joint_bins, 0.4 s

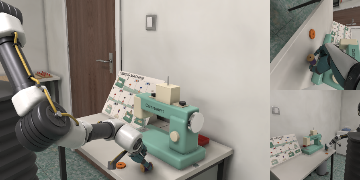R joints -19 41 94 59 -27 -85, 380 -452 28, 51 -41 -76, 52 85 -11, 27, tips 15 18 124, 15 76 126, 6 44 75, -10 40 66, -21 39 60. Torso joints 400. Base. Camera -429 -879 559, 84 49 -24, 51 -86 1

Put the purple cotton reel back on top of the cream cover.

130 125 124 131 128 122 69 128 130 128 128 126 128 128 128 128 128 128 128 128 128 128 128 128 128 128
